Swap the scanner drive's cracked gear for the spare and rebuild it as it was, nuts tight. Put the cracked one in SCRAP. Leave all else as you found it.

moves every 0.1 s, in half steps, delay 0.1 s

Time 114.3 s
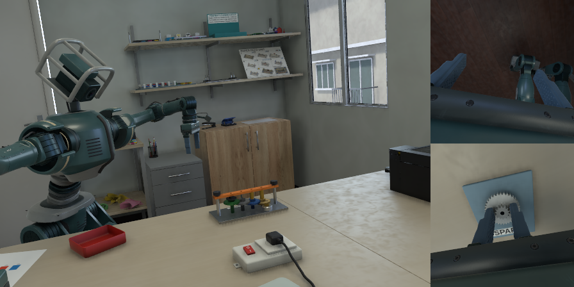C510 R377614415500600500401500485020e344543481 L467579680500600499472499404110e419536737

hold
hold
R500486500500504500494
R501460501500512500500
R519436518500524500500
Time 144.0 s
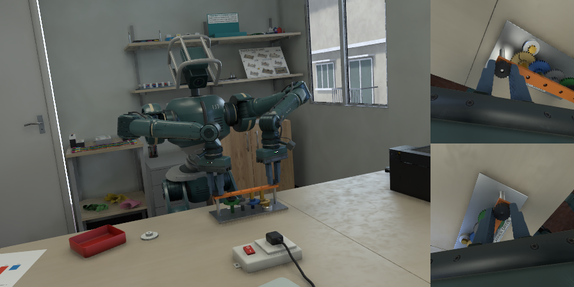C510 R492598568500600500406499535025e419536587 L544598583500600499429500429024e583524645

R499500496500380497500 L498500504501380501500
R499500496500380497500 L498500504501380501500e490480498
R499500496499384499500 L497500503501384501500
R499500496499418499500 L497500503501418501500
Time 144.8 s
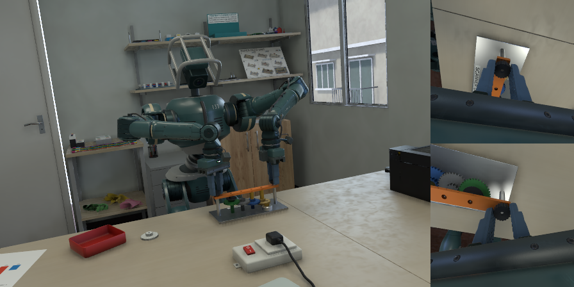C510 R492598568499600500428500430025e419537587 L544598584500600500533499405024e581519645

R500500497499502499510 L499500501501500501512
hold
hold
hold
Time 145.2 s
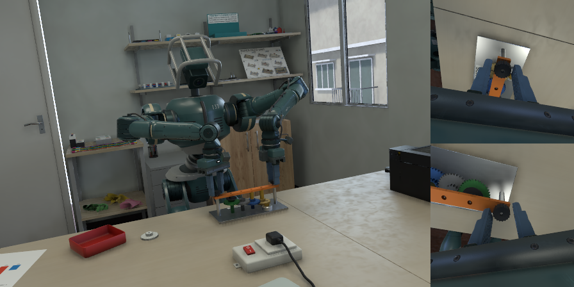C510 R492598567500600500428500431035e419537587 L543598584500600500533500406036e581520645

R500500500500504500500 L500500500500504500500
R500500500500538500500 L500500500500540500500
R500500500500584500500 L500500500500584500500e504508502
R500500500501612501500 L500500500500612500500
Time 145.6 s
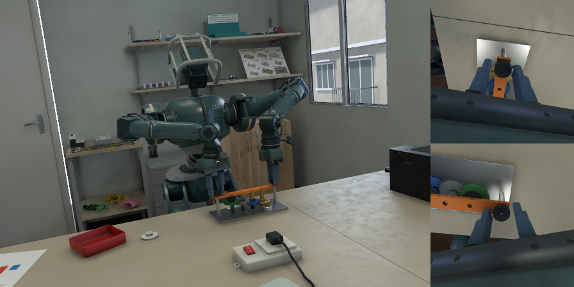C510 R492598567500600500411500454035e419537587 L543598584500600500505500400036e581521645

R500500500501620501500 L500500500500620500500
R500498500499620501500e503488500 L500500500500620500500e508518500
R500500500499620501500 L500500500499620501500
R501500501500620500500 L500500500500620500500e504508502
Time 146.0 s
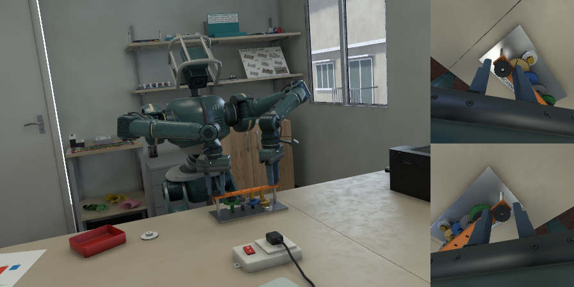C510 R492598567500600500407500537035e419535587 L543598584500600500427500432036e583524645

R500502500500620500500 L500502500500618500500
R500500500500618500500 L499500499500618500500
R500498500500618500500e501486501 L500500500500620500500e506514500
R500498500499620501500 L501500499500620500500
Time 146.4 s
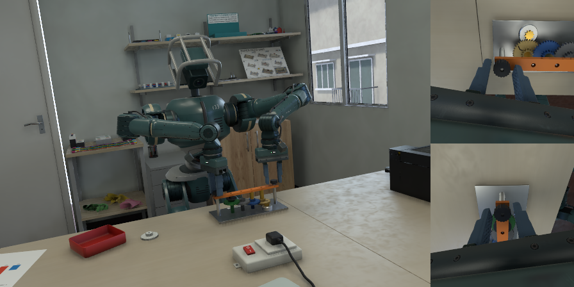C510 R492598567500600500478500598035e419534587 L543598584500600500402500521036e584527645

R500498500499620501500 L500500500500620500500
R500502500500620500500 L500502500500618500500e503510500
R501500499500620500500 L500500500500620500500
R500500500501620501500 L500500500500620500500
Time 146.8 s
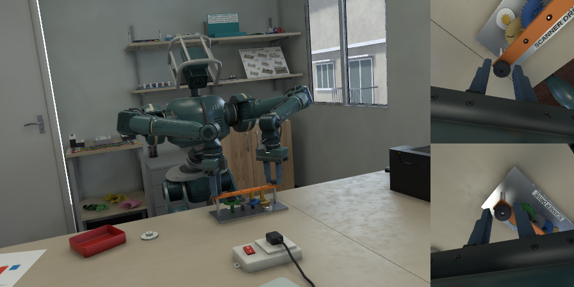C510 R492598567500600500551500586035e420532587 L543598584500600500443500582036e585530645

R501500501500620500500 L500500500500620500500e501510499
R500500500499618501500 L500500500500618500500
R500500500499618501500e505482503 L500498500500620500500
R500500500501620501500 L500500500500620500500
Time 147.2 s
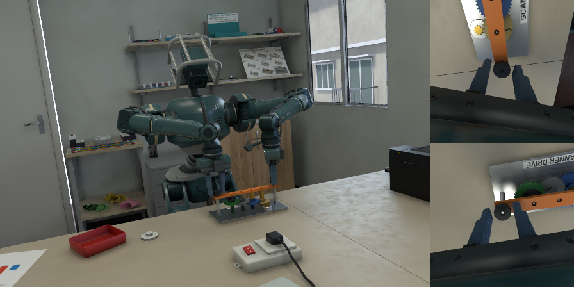C510 R492598567500600500598500518035e420530588 L543598584500600500525500597036e585532645

R500498500500620500500 L501502499500620500500e501504501
R499500499500620500500 L500500500500618500500
R500500500500620500500 L500500500500618500500
R500500500500620500500 L500500500500620500500e501508499
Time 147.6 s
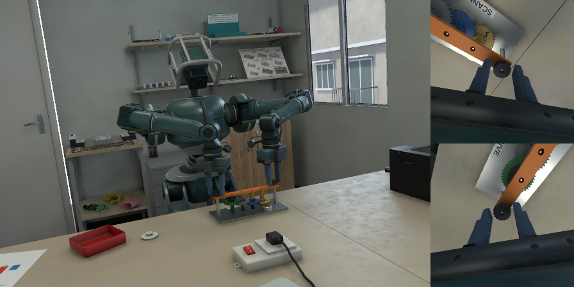C510 R492598567500600500577500437035e421527588 L543598584500600500590500544036e586534645

R501500501501616501485 L500502500500616500484
R500500500501580501500 L500500500500580500500
R500500500500534500500 L500502500500536500500
hold
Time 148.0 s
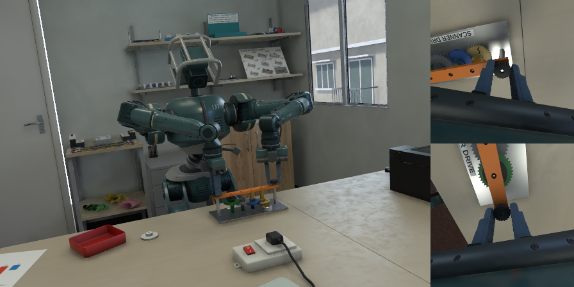C510 R492598567500600500530500405024e421525588 L543598584500600500599500487025e586535645

R500500497500498500500 L500500500500498500500
R501500499500462500500 L500500500500460500493e500490503
R500500497500416500495 L500500500500414500504
R499500499499386499500e500508497 L500500500500388500500
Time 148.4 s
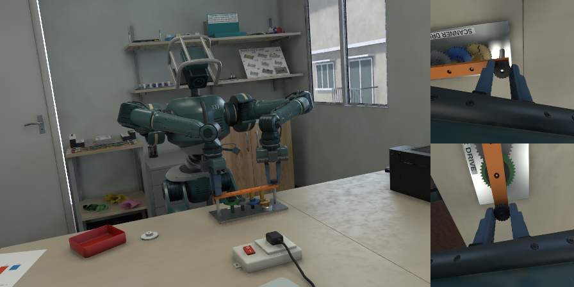C510 R492598567500600501555501417023e421527588 L543598584500600500599500516025e586534645

R499500499499380499500 L500500500500382500500
R499500499499380499500 L500500500500380500500e500488503
R499500499499380499500 L500500500500380500500
R499500499500380500500 L500500500500380500500
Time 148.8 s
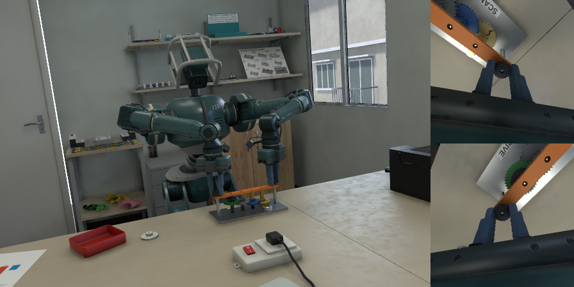C510 R492598567500600500599500488023e421529588 L543598584500600500552500585025e585532645

R499500499500380500500 L501500501500382500500e500488503
R499500499500380497500 L501500501500380500500
R499500499501380499500 L501500501500380500500
R499500499501380499500 L501500501500380500500e497488500
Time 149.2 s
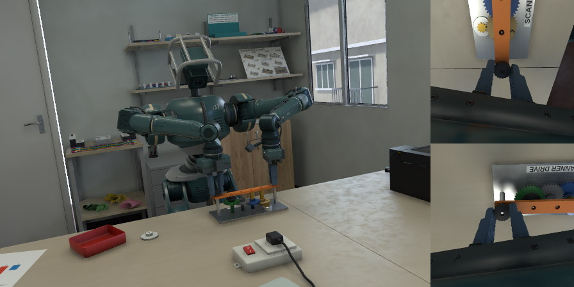C510 R492598567500600500574500568023e420532587 L543598584500600500470500595025e585531645

R499500499499380499500 L501500501501380499500
R499500499499380499500 L501500501501378499500
R499500499501382499500e497504500 L500500503501380499500e496484501
R499500499501382499500 L500500503501382499500
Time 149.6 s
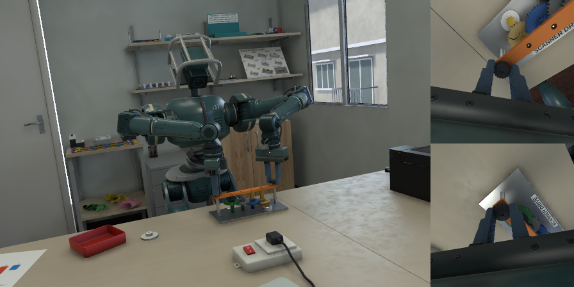C510 R492598567500600500497500600023e420534587 L543598584500600499408500539025e584528645

R499500499501380499500 L500500503501380499500
R499500499501380499500 L500500503500380500500e496484501
R499500499501380499500 L500500503500380500500
R499500499501380499500 L500500503503380500500
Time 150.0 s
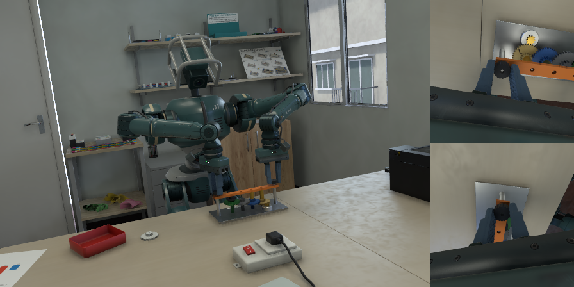C510 R492598567500600500416500554023e419535587 L543598583500600499416500446025e583525645

R499500499500380500500 L498500504501380501500e493484498
R499500499500380500500 L498500504500380500500
R499500499501380499500 L498500504501380499500
R499500499501380499500e499500501 L498500504501382501500e490482498
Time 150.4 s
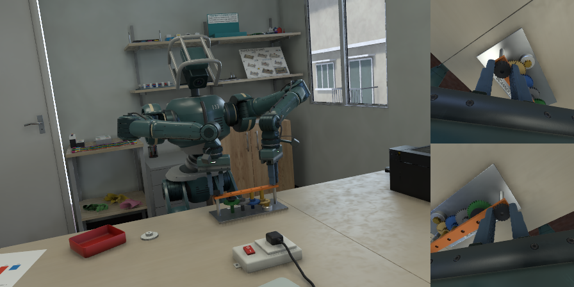C510 R492598567500600500402500482023e419537587 L544598584500600499475500403025e582522645

R499500499500382497500 L497500503501384501500
R500500497499418499500 L499500501501418499500
R500500497500464500500 L499500501501464499500
hold
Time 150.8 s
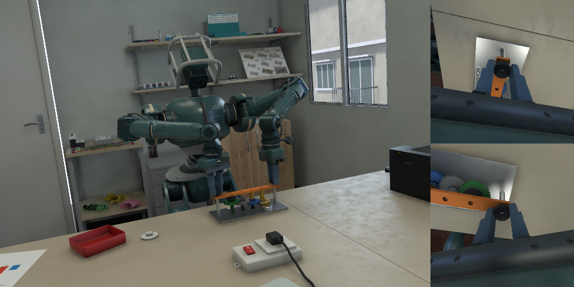C510 R492598567499600500428500431023e419537587 L544598584500600500532499405025e580520645

hold
R500500500500500500500
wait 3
R500500500500500500512 L499500501501500501510
hold
hold
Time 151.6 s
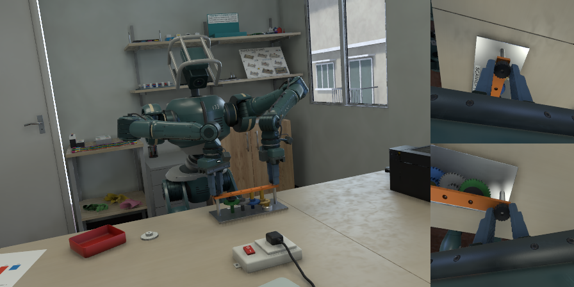C510 R492598567500600500428500430030e419537587 L543598584500600500533500405033e581520645

hold
hold
R500500500500532500500 L500500500500530500500
R499500499500578500500 L500500500500576500500
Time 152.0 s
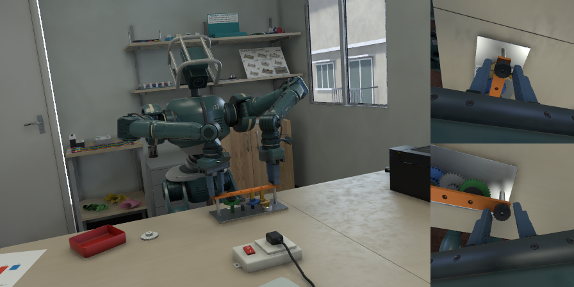C510 R492598567500600500423500436035e419537587 L543598584500600500525500403035e581520645

R499500499499608501500 L500500500500608500500e507512502
R500500500499618501500 L500500500500618500500
R501500501500620500500 L500500500500620500500
R500500500500620500500 L500500500500620500500e507514502
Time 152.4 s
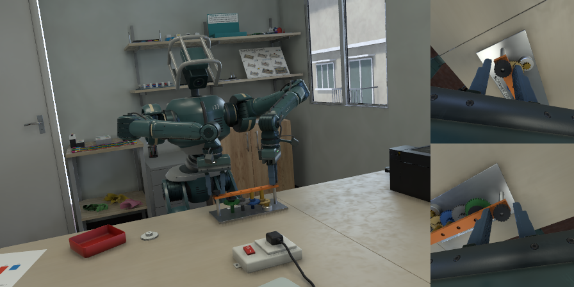C510 R492598567500600500403500523035e419536587 L543598584500600500438500421035e583524645

R499500499500620500500 L500500500500620500500
R500500500499620501500e501488501 L500498500500620500500
R500500500499620501500 L501500499500620500500
R503500500500620500500 L501500499500620500500e504514499
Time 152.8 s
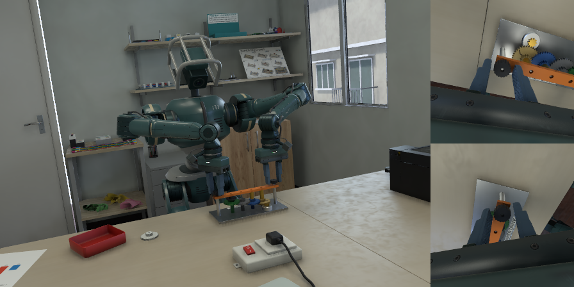C510 R492598567500600500445500583035e419535587 L543598584500600500401500485035e584527645

R500500500500618500500 L500500500500618500500
R500500500500620500500 L500500500500620500500e503508500
R500500500500620500500 L500502500501620501500
R500500500500620500500e504486502 L500500500500620500500
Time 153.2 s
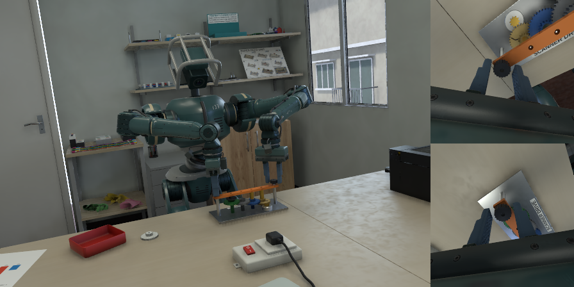C510 R492598567500600500527500596035e419533587 L543598584500600500424500565035e585529645

R500500500501620501500 L500500500500620500500
R500500500500618503500 L500500500500618500500e501508499
R500500500499620501500 L500500500500618500500
R500500500499620501500 L500500500500620500500e503504503
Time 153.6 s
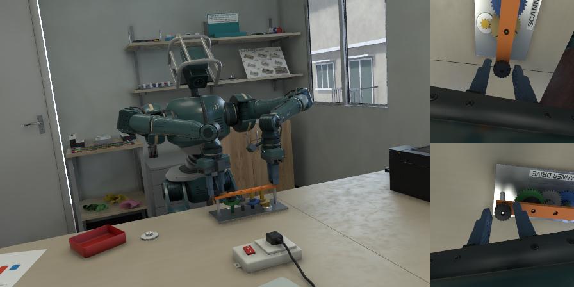C510 R492598567500600500595500532035e420530587 L543598584500600500510500599035e585532645

R500500500500620500500 L500500500500620500500
R501500499500620500500 L500500500500620500500
R500500500500618500500e505482503 L500500500500620500500e503506500
R500500500500620500500 L500500500500620500500
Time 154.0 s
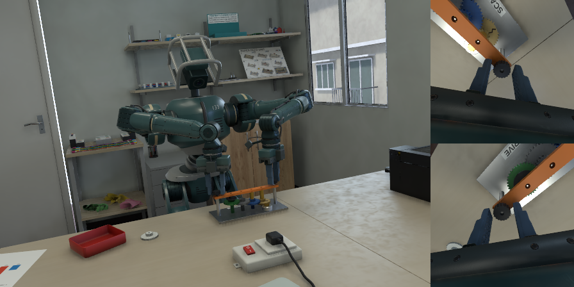C510 R492598567500600500591500459035e421528588 L543598584500600500576500565035e586534646

R500498500500620500500 L499500499500620500500
R500500500501618501484 L500502500500618500485e503504503
R500502500501590501500 L500500500500590500500
R500500500500544500500 L500498500500544500500
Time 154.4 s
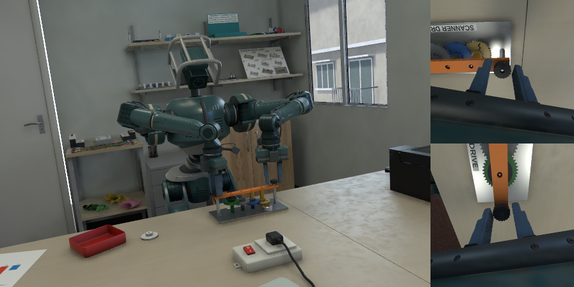C510 R492598567500600501535501406025e422526588 L543598584500600500600500492026e586534645

hold
hold
R501500499500470500493 L500500500500470500500
R501500499500424500504 L500500500500424500495
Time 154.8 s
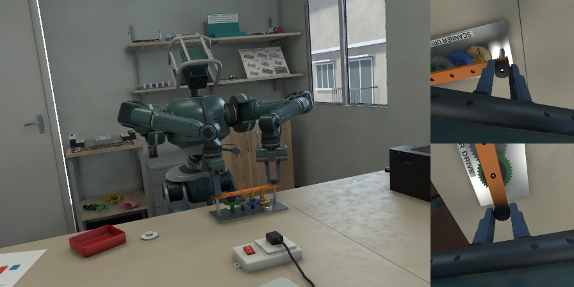C510 R492598567500600501537501407025e421526588 L543598584500600500600500495024e586534645

R501498499499392499500 L500500500500392500500e499494499
R501498499499380499500 L500500500500380500500
R500498500500378497500 L500500500500380500500e499488501
R500498500500380497500 L500498500500380500500
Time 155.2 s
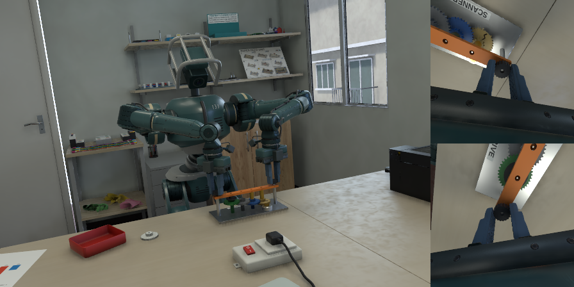C510 R492598567499600500593501463025e421529588 L543598584500600500573500569024e586533645

R500498500500380497500 L500498500500380500500
R500498500500380500500e497506500 L500498500500380500500e497486500
R500498500500380500500 L501498501500380500500
R500498500501380499500 L501498501500380500500
